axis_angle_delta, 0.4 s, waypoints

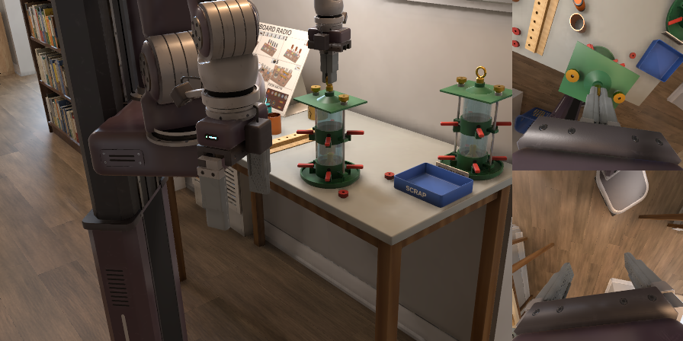R 190 -394 331, 0 0 -100, 34 94 0, 94. L 263 372 275, 0 0 -100, 88 -48 0, 5. Base. Camera 345 -1055 686, -18 89 -42, 98 17 -6

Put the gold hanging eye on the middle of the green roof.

right position: 0.0 0.0 0.0; rotation: -0.94 0.34 -0.03 0.1
left position: 0.0 0.0 0.0; rotation: 0.71 -0.49 -0.50 0.1; gripper: 4.2
base: 0.0 0.0 0.0
